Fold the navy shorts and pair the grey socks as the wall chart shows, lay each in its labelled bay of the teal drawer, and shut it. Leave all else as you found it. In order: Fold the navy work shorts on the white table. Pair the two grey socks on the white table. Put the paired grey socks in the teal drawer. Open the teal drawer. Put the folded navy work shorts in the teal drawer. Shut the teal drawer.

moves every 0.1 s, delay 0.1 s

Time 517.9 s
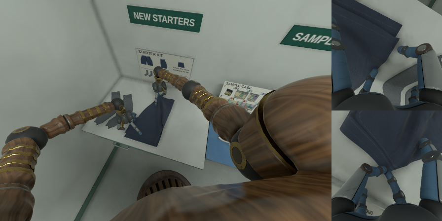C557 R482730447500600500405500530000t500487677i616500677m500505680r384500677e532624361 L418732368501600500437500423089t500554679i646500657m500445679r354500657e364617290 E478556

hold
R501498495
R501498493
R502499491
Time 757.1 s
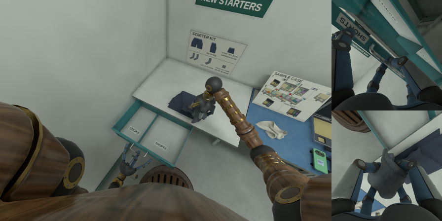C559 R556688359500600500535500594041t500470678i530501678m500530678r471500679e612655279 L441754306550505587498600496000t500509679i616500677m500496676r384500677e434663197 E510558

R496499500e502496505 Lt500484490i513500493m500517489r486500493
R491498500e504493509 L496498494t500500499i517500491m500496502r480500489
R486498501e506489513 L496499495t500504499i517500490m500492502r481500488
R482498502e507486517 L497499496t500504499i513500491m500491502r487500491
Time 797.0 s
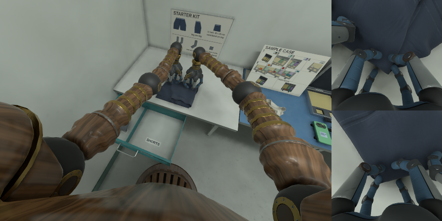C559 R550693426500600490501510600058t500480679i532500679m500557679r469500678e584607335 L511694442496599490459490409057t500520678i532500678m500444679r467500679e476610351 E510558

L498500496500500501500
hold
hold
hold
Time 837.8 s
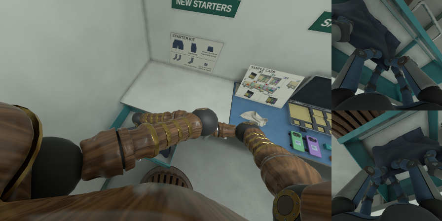C559 R493739322494600502500498600007t500490678i533498679m500517679r468499678e596645305 L454739338500600501458500409008t500503674i533501679m502475684r467500679e531609302 E510558

R502506504 L501507504500499499500
R502509506501501500500 L501509506
R503512508 L502512508501500499500
R503514509501500499500 L503514509e495515495
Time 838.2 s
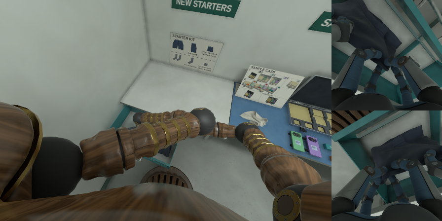C559 R494743325494600502501498600007t500490678i533498679m500517679r468499678e596646304 L455743341501600501459501409008t500503674i533501679m502475684r467500679e530611303 E510558

R504514509502500499500 L504515509501500500500e496521487
R504514509 L503515508502500500500e495518491
R504514509 L503515509502500499500
R503515509502500499500 L504515510502500499500
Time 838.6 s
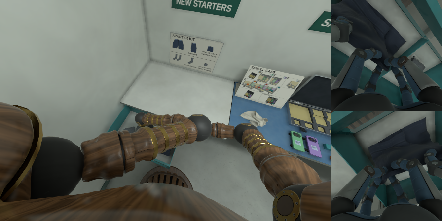C559 R496749330496600504501496600007t500490678i533498679m500517679r468499678e595647304 L457750345501600502459502409008t500503674i533501679m502475684r467500679e528618300 E510558

R504515509e495501502 L503515509
R503514509e496501502 L503514509502500499500
R504514509502501500500e495502500 L504513509
R504514509502501499500 L503514509502500499500e493515495
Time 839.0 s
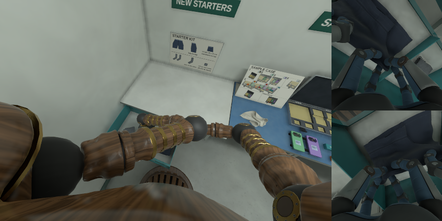C559 R497755333497600505501495600007t500490678i533498679m500517679r468499678e593647304 L458756349502600504459504409008t500503674i533501679m502475684r467500679e525621301 E510558

R504513509502500499500 L503514509e492521487
R503513509 L504513509502500499500e492517491
R503511508502500500500 L504511508e493510499
R503509507 L502510506502500499500e494507503
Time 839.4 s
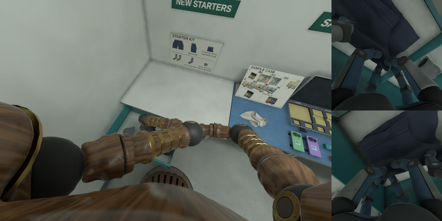C559 R499763338498600508501492600007t500490678i533498679m500516679r468499678e590648304 L461763354504600506459507409008t500503674i533501679m502475684r467500679e522628298 E510558

R502506505501500499500 L502507505
R502504504501500499500 L501504503
R500502501 L500501501501500500500
L499500500
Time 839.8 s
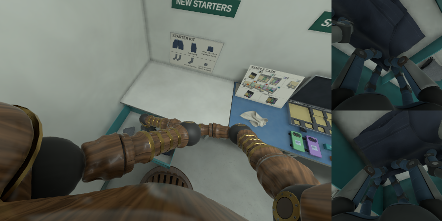C559 R500766341499600509501491600007t500490678i533498679m500517679r468499678e589649304 L461766356504600507459508409008t500503674i533501679m502475684r467500679e520630298 E510558

Rm500485491
hold
hold
R500500500 L500500500
R501501501 L501501501
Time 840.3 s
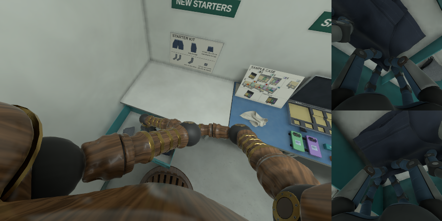C559 R500766341499600509501491600007t500490678i533498679m500516679r468499678e589649304 L461766356504600508459509409008t500503674i533501679m502475684r467500679e520630298 E510558

R501502502501500500500 L501502502501500500500
R501503503 L500503503
R501503503501500500500 L500503503
R501502503 L501503503501500499500
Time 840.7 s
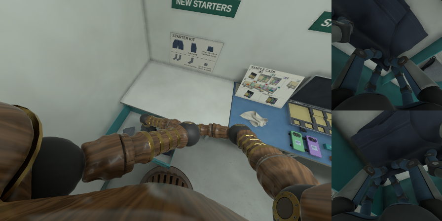C559 R501767342499600510501490600007t500490678i533498679m500516679r468499678e588649304 L462767358504600509459510409008t500503674i533501679m502475684r467500679e520631298 E510558

R502502503501500500500 L502503503
R502503503 L501503503501500500500
R502503503501500499500 L501502503501500500500
R501503503502500499500 L501502503
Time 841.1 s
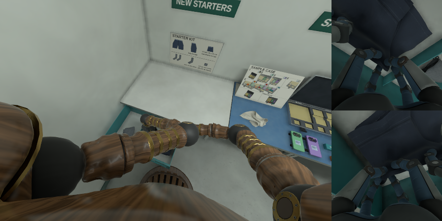C559 R502769344499599511501489599007t500490678i533498679m500516679r468499678e588650303 L463769359505599510459511409008t500503674i533501679m502475684r467500679e519632299 E510558

R501503503 L501503504502500500500
R501503502 L501503503
R501503503501500500500 L501503503501500499500
R501503503 L501503503
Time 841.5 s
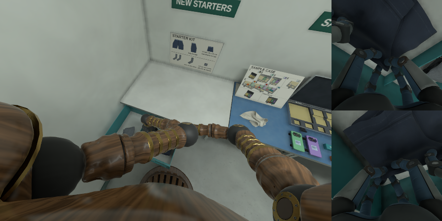C559 R502770346500599512501488599007t500490678i533498679m500516679r468499678e587650303 L464771361505599511459512410008t500503674i533501679m502475684r467500679e518633298 E510558

R501502503501500500500 L501503503501500500500
R501502503 L501503503
R502503503501500500500 L501503503501500500500
R502503503 L501502503
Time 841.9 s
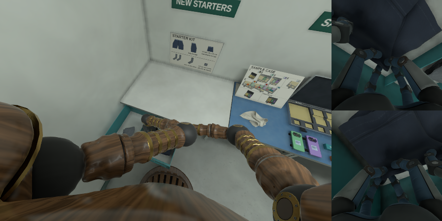C559 R503772348500599513501487599007t500490678i533498679m500516679r468499678e587650303 L464772363505599512459513410008t500503674i533501679m502475684r467500679e517634299 E510558

R502502503501500500500 L501502503501500499500
R501502503502500500500 L501503504
R501503503 L501503504501500500500
R501503503 L501503503
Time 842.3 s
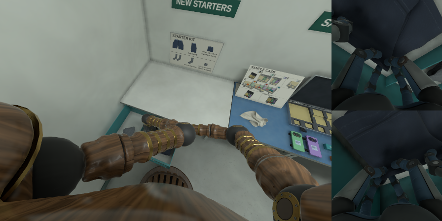C559 R504773349500599515501485599007t500490678i533498679m500516679r469499678e586651303 L465774365506599513459515410008t500503674i533501679m502475684r467500679e516635299 E510558

R502502503 L501503503501500500500
R502502503501500500500 L501503503501500499500e496501506
R501503504 L501503503e496501506
R501503503501500500500 L501503503501499500500e496503502
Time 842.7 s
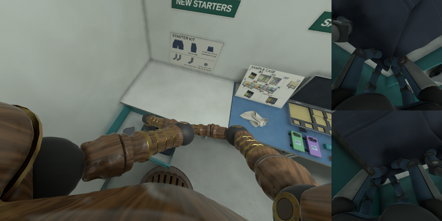C559 R505775351500599516501484599007t500490678i533498679m500516679r469499678e586651303 L466775367507599514459516410008t500503674i533501679m502475684r467500679e515636300 E510558

R501503503 L501503503e496505499
R502503503501500500500 L501503503501500499500e495506499
R502502503 L501503503e495506499
R501502503501500500500 L501502503501500500500e495505499
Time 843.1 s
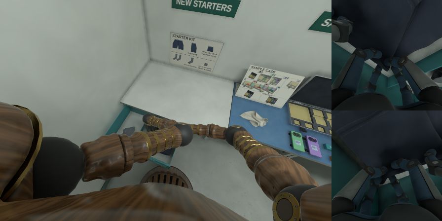C559 R505777353500599517501483599007t500490678i533498679m500516679r469499678e585651303 L466777368507599515460517410008t500503674i533501679m502475684r467500679e513637300 E510558

R501503503502500499500 L501503503501500500500e496505498
R502504503 L501503503502500499500e495506499
R501504502501500500500 L500503502e495506498
R501503502 L501503503e495506499
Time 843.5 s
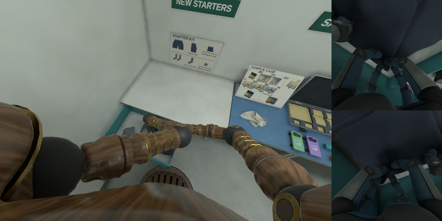C559 R506779355500598518501482598007t500490678i533498679m500516679r469499678e584652303 L467779370508598517459518410008t500503674i533501679m502476684r467500679e512640299 E510558

R501503502502500500500 L501504503501500500500
R501503503 L501503503
R501503503 L501503503502500499500
R501503502501500500500e496498503 L500503502
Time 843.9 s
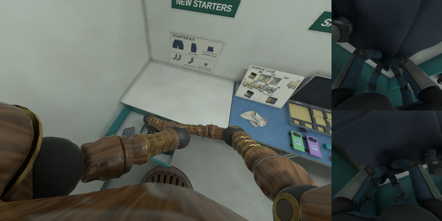C559 R507780356500598520501480598007t500490678i533498679m500516679r469499678e583652302 L468780372508598518459520411008t500503674i533501679m502476684r467500679e511641298 E510558

R501503501 L500503501
R501501501501500500500
L500500500
hold
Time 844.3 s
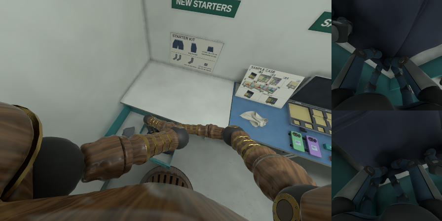C559 R507781357500598521501479598007t500490678i533498679m500516679r469499678e582652303 L468782372508598519460521411008t500503674i533501679m502476684r467500679e510643298 E510558

hold
Lt500509502m498492500
Lt500513503
Lt500512503m498492500
Lt500504500m499493500
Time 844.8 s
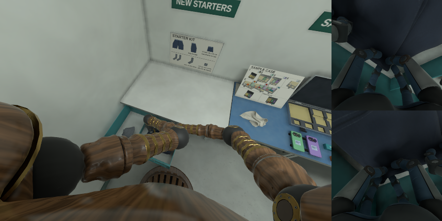C559 R507781357500598521501479598007t500490678i533498679m500516679r469499678e582652303 L468782372508598519460521411016t500508675i533501679m501472684r467500679e509643298 E510558

Lm499493500
Lt500501500m500493499
Lt500505503m500493499
Lm500493499
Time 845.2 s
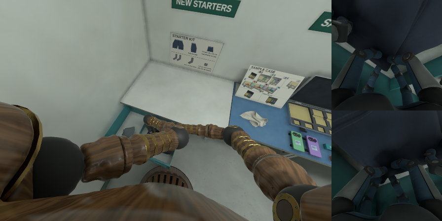C559 R507781357500598521501479598007t500490678i533498679m500516679r469499678e582652303 L468782372508598519460521411033t500515676i533500679m500462684r467500679e509643298 E510558

Lm500493499
Lm500493499
Lm500493498
Lm500493498
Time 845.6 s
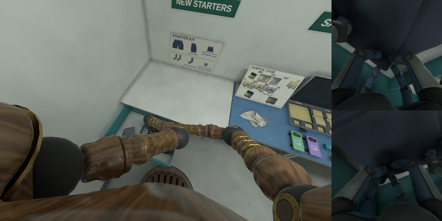C559 R507781357500598521501479598007t500490678i533498679m500516679r469499678e582652303 L468782372508598519460521411046t500519679i533500679m500454682r467500679e509643298 E510558

Rt500491500m500507500 Lm500495498
hold
Rt500492501m500507500 Lm500499499
Rm500507500
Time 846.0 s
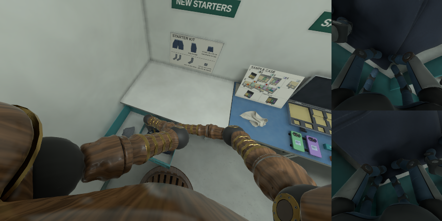C559 R507781357500598521501479598018t500484678i533499679m500521679r468499678e582652303 L468782372508598519460521411052t500520679i533500679m500448680r467500679e509643298 E510558

Rm500507499
Rm500507499
Rm500507499
Rm500508499
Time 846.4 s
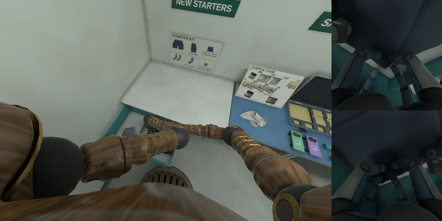C559 R507781357500598521501479598030t500480679i533500679m500530678r468500678e582652303 L468782372508598519460521411052t500520679i533500679m500448679r467500679e509643298 E510558

Rm500509500
Rm500511501
Rm500512501
Rm500512501
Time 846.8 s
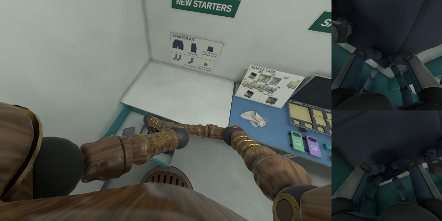C559 R507781357500598521501479598040t500480679i533500679m500540678r468500678e582652303 L468782372508598519460521411052t500520679i533500679m500448679r467500679e509643298 E510558

hold
hold
R499495498 L499495499
R498490497 L499491497
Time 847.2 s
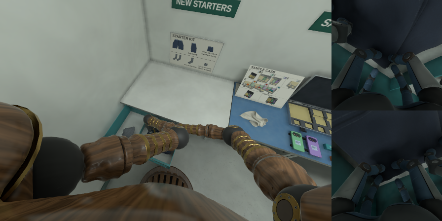C559 R507781357500598521501479598051t500480679i533500679m500551679r468500678e582652303 L468782372508598519460521411052t500520679i533500679m500448679r467500679e509643298 E510558

R498485496 L499486496500499500500
R497481496500499500500 L498482495
R497478495 L498478494500498500500
R498484496 L498484496e508491502
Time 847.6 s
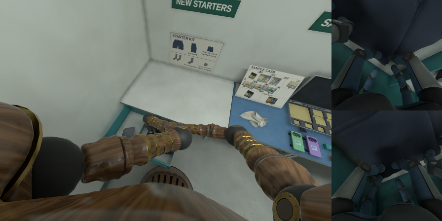C559 R506775356500598521501479598052t500480679i533500679m500552679r468500678e586651303 L468776371508598519460521411052t500520679i533500679m500448679r467500679e513640296 E510558

Le502496505
hold
hold
R499496499 L499495499
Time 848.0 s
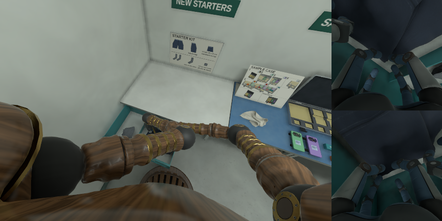C559 R506771355500598521500479598052t500480679i533500679m500552679r468500678e588650304 L467772370508598519462521410052t500520679i533500679m500448679r467500679e515637296 E510558

R499491498 L499490498
R499485497499500500500 L499484497
R498481496 L498479496
R497477495498500500500e507491506 L496474494
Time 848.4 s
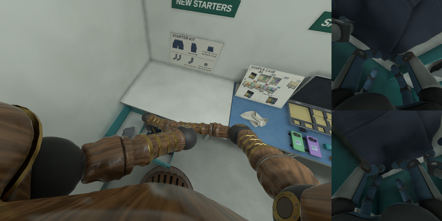C559 R506768354500598520500480598052t500480679i533500679m500552679r468500678e590649304 L467768370508598519462521410052t500520679i533500679m500448679r467500679e518636295 E510558

R496473494e507490508 L494470493
R496471493498500499500e507490507 L492469492e511485501
R496471492497500499500e507491506 L490470491
R496472491497501500500e506492505 L490473491500499500500
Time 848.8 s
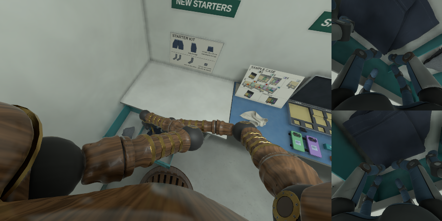C559 R504756352500598518500482598052t500480679i533500679m500552679r468500678e593645306 L465755367508598519462521410052t500520679i533500679m500448679r467500679e523630293 E510558

R495474490497501500500e505493505 L490475490
R495474489497500500500e505493505 L488476489
R496475489498500501500e507493503 L486478489500500499500
R498476487498500501500 L484480489
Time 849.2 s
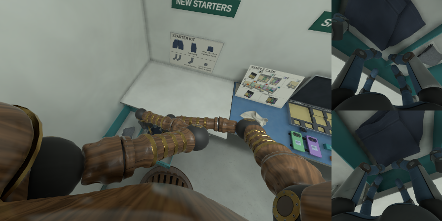C559 R502744347500599514501486599052t500480679i533500679m500552679r468500678e596642308 L460744363508598520463521410052t500520679i533500679m500448679r467500679e527625292 E510558

R499477486497500501500 L480481488501500499500
R500477484497500502500 L477482487
R502478482497500502500 L475483486501500500500
R502481482497499502500 L476486487
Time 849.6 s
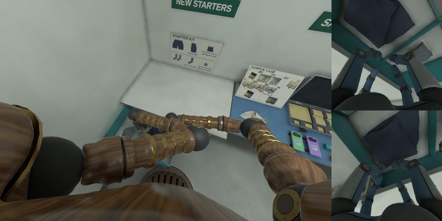C559 R502734341497599510501490599052t500480679i533500679m500552679r468500678e602640307 L452735358509597521463523410052t500520679i533500679m500448679r467500679e527626292 E510558

R502484484497500502500e510495499 L479489488501500499500
R501488487498500501500 L483493491
R501492491 L487495493e495503506
R500496494499500500500 L492497495e497501504
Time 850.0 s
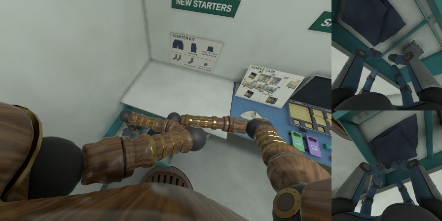C559 R503727335494600507501493600052t500480679i533500679m500552679r468500678e607638306 L443730353509597522463524410052t500520679i533500679m500448679r467500679e524629293 E510558

R500498497 Le499500502
hold
hold
hold
B496500500
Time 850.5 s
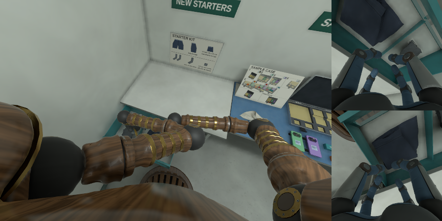C559 R504726333494600506501494600052t500480679i533500679m500552679r468500678e607637305 L441730352510597522463524410052t500520679i533500679m500448679r467500679e523629294 E510558

B486500500
R499499498500500500500 B473500500
B462500500
B452500500
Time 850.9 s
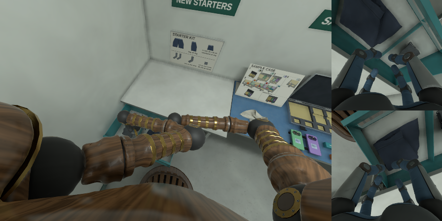C559 R503726331494600505501495600052t500480679i533500679m500552679r468500678e607637303 L441730350509597521463523410052t500520679i533500679m500448679r467500679e523629291 E510558

B444500500
B439500500
B438500500
B439500500
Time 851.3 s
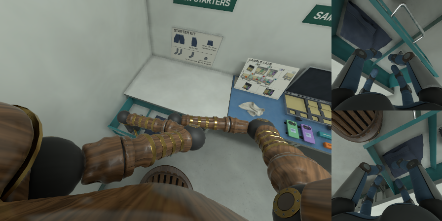C559 R503726333494600506501494600052t500480679i533500679m500552679r468500678e607638305 L441729352510597522463524410052t500520679i533500679m500448679r467500679e524629293 E510558

B441500500
B446500500
B454500500
B465500500
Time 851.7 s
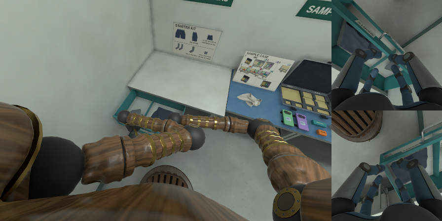C558 R504726334494600506501494600052t500480679i533500679m500552679r468500678e607638303 L441730352510597522463524410052t500520679i533500679m500448679r467500679e523629292 E510558

B476500500
B488500500
hold
hold
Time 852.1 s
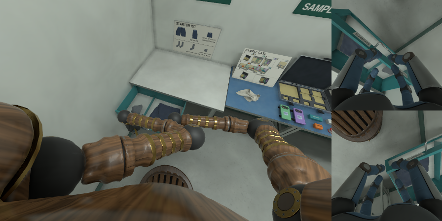C558 R504726335494600506501494600052t500480679i533500679m500552679r468500678e608638307 L441730354510597522463524410052t500520679i533500679m500448679r467500679e524629296 E510558

hold
hold
hold
hold
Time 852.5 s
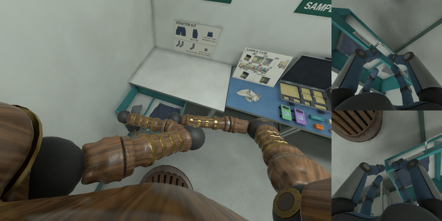C559 R504726333494600506501494600052t500480679i533500679m500552679r468500678e607637305 L441730352510597522463524410052t500520679i533500679m500448679r467500679e523629293 E510558

hold
hold
R500500500t500497500i497500500m500497500r502500500 Li507500503m500501500r493500502
R503498498t500484500i503500500m500484500r496500500 L498501498500500499500t500495500i589500496m500506500r411500495
